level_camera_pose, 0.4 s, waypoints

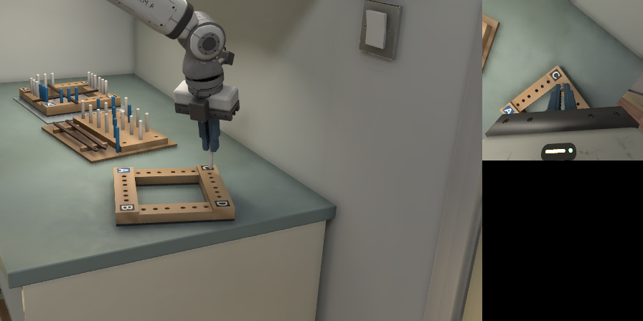R -38 412 1151, 10 97 24, 94 -1 -35, 6. Base. Camera 1303, 2 36 93, 100 -5 0
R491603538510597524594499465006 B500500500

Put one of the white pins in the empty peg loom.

R490606537510597524594499465000
